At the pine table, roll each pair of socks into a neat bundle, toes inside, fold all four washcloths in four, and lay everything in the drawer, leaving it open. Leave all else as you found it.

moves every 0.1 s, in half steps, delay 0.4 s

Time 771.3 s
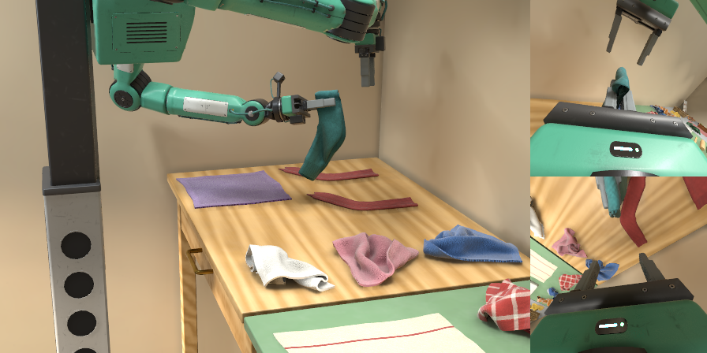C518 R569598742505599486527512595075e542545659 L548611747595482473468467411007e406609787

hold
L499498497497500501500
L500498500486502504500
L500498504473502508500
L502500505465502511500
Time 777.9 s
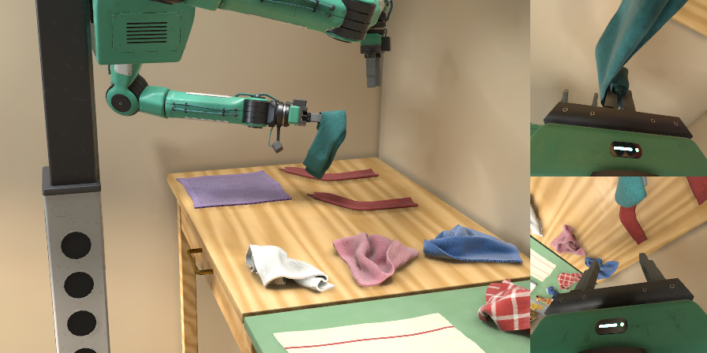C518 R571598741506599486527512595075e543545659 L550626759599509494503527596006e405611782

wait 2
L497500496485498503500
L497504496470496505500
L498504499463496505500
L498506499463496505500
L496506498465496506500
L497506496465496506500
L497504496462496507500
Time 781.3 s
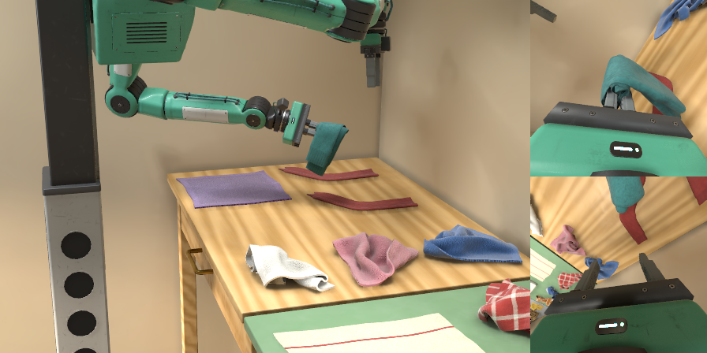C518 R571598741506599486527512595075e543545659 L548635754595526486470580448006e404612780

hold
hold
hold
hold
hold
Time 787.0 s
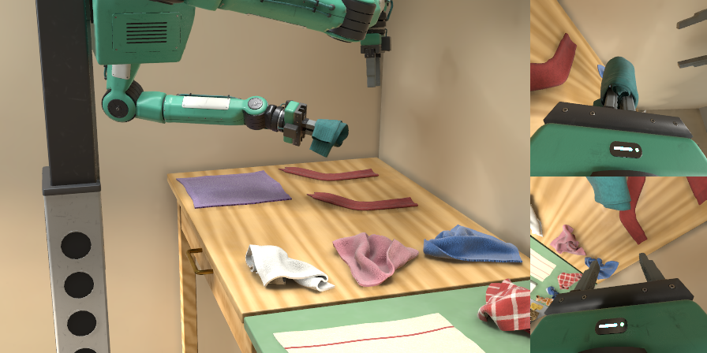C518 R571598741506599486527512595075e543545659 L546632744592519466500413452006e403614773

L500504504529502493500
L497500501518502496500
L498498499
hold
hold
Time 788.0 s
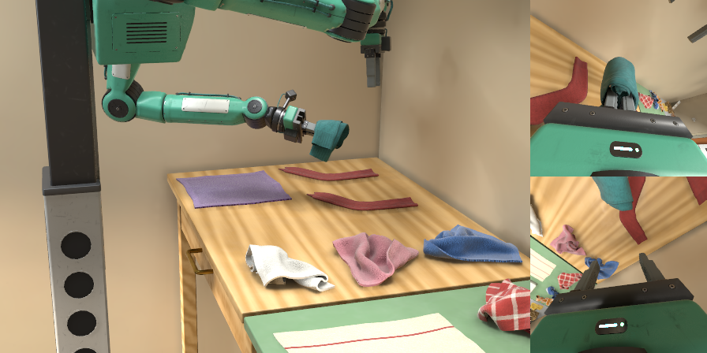C518 R571598741505599486527512595075e542546658 L547634746593523470492434425006e403614774

R467542503515502519505
R469542504514504516500
R468544505512504516500
R469544506509502509500
R471542507
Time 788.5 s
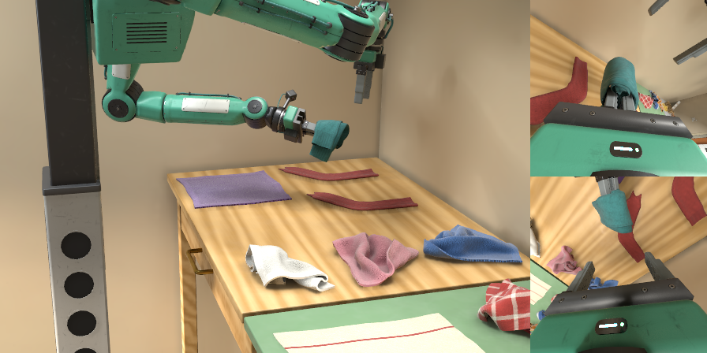C518 R563608742489599498529505596095e541555654 L547633745593523470492434425006e403614774

R474542507500500500500
R478546504
R481548501
R483548502
R486550501
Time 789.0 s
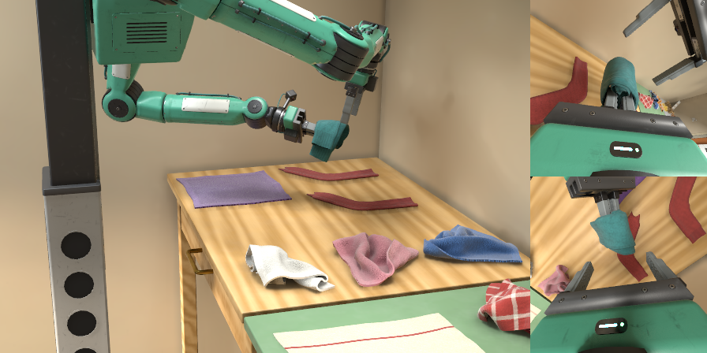C518 R554622745479597508531499595100e537565652 L547634745593523470492434425006e403614774

R491548500
R492530498
hold
hold
hold
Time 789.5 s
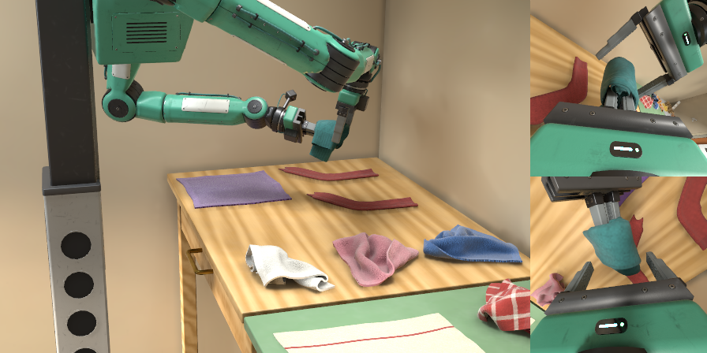C518 R550636746479597507531500595100e532572654 L547634745593523470492434425006e403614774

hold
R499498497500500500485
hold
hold
hold
R499496497500500500485
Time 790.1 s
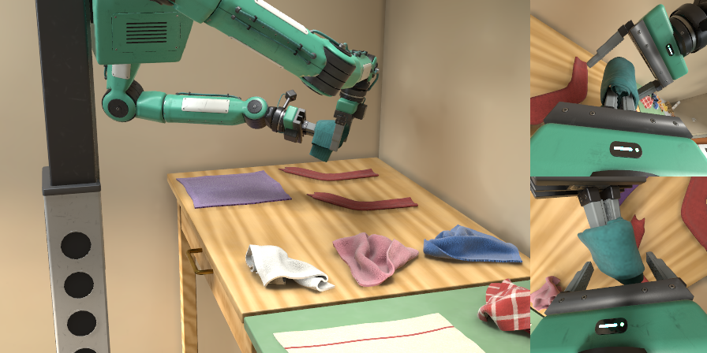C518 R550638746479597507531500595100e532572654 L547634745593523470492434425006e403614774

hold
hold
hold
R497498496500500500490
R497498496500500500490
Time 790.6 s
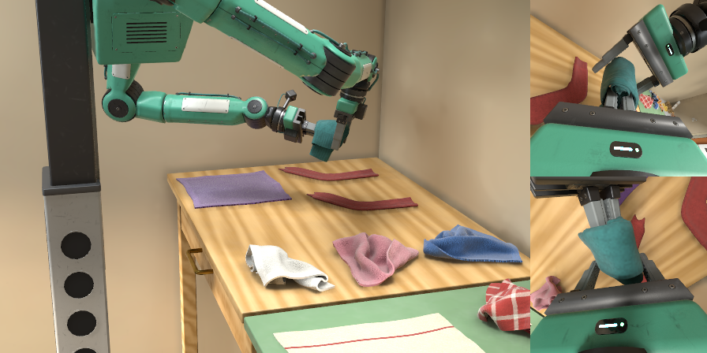C518 R550638746479597507531500595070e532572654 L547634746593523470492434425006e403614774

R499498497500500500493
hold
R498498499
hold
R497498496503500499490
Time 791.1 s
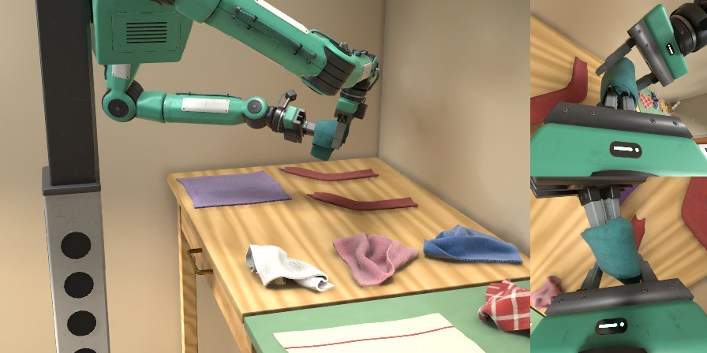C518 R550638746478597507531500595060e532572654 L547634746593523470492434425006e403614774

R497498496503500499490
R497498496500500500496
R499498497
hold
hold
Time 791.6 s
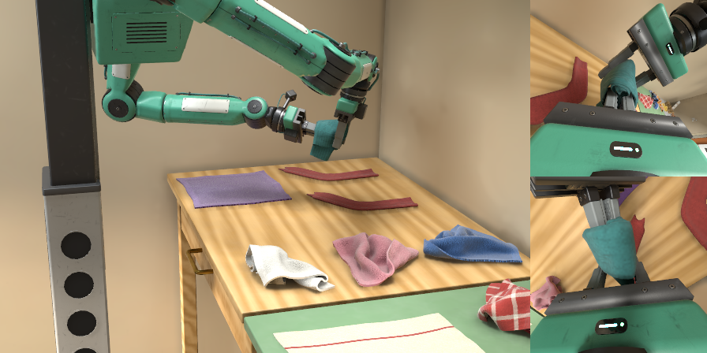C518 R550638746479597508531499595043e532572654 L547634746593523470492434425006e403614774

R497498496500500500490
hold
hold
R498498499
R498498499500500500490
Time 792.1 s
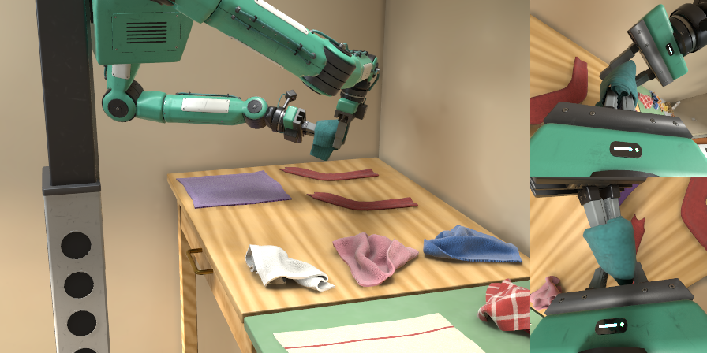C518 R550638746479597507531500595030e532572654 L547634746593523470492434425006e403614774

R498498499500500500490
hold
hold
R497498496501500498495
hold
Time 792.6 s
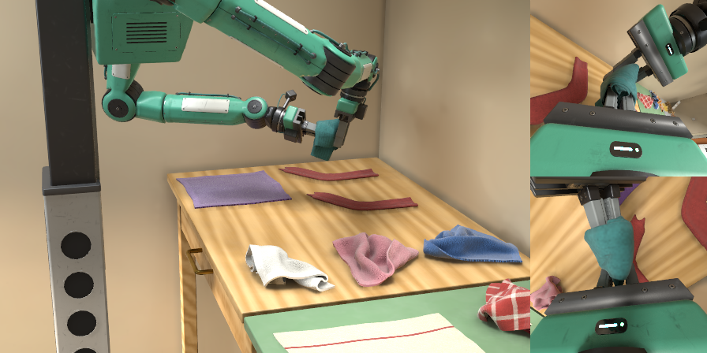C518 R550638746478597507531500595019e532572655 L547634746593523470492434425006e403614774

hold
hold
R498498499502500501496
hold
R497498496500500500500
hold
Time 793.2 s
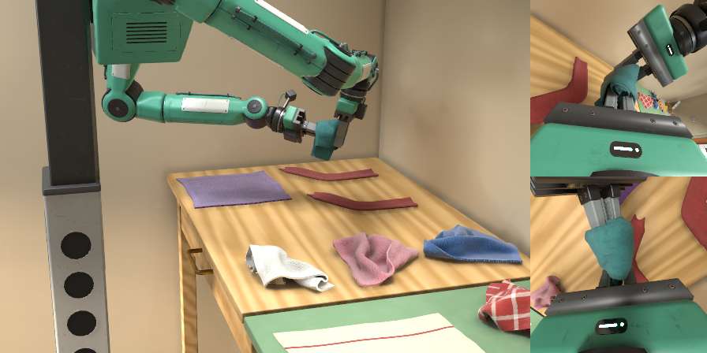C518 R550638746479598507530500595015e532572654 L546634746593523470492434425006e403614774

hold
hold
R498498499
R498498499500500500495 L499498497501500498490
hold
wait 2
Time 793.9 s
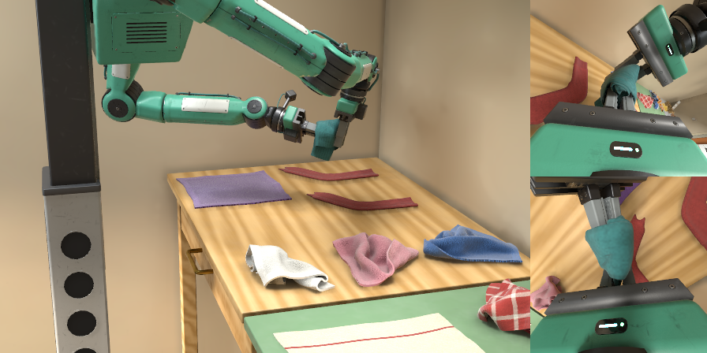C518 R550638746479597507530500595012e532572654 L546634746593523470492434425006e403614774

L500498496500500500510
R496498498502500501496 L500498496500500500507
hold
R497496496500500500503
hold
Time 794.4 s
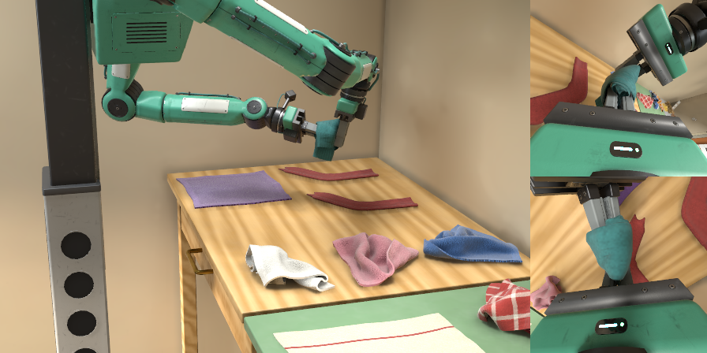C518 R550638746479597507530500595006e532572654 L546634745593522470492434425015e403614774

hold
hold
L494496499
L488496501
L488496501
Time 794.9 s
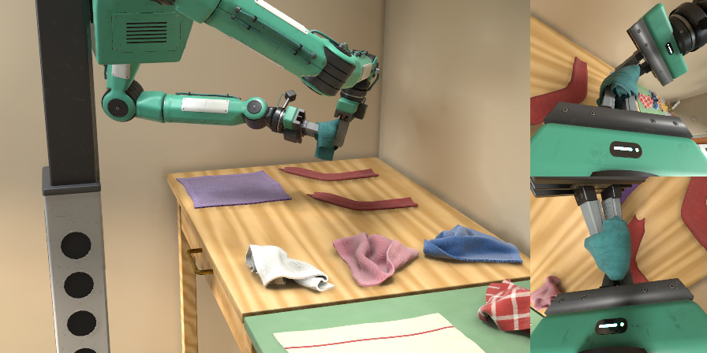C518 R550638746478597507530500595007e532572654 L546634745593522470492434425013e403614774

L488496501
L487494502
L487494502
L488496501
L487496500
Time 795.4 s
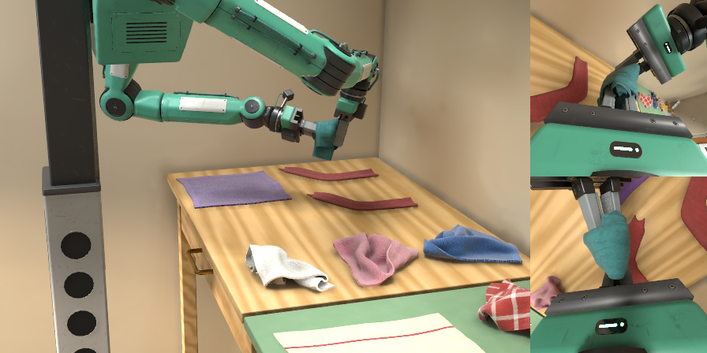C518 R550638746478597507530500595007e532572654 L544633746593522470492434425012e401613775

L486496501
L487496502
hold
L496496498
hold
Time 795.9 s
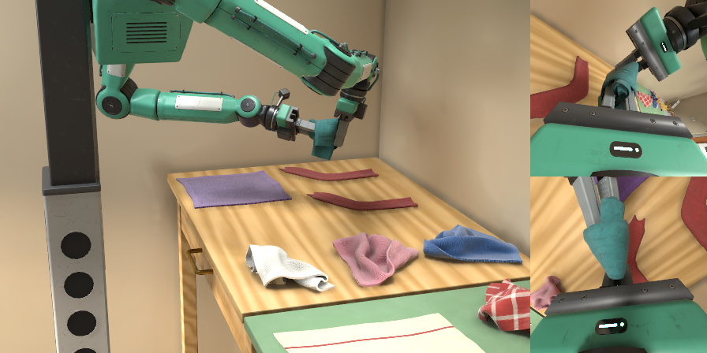C518 R550638746478597507530500595007e532572654 L541632747593522470492434425013e398612776

hold
hold
L497498496500500500496
hold
hold
hold
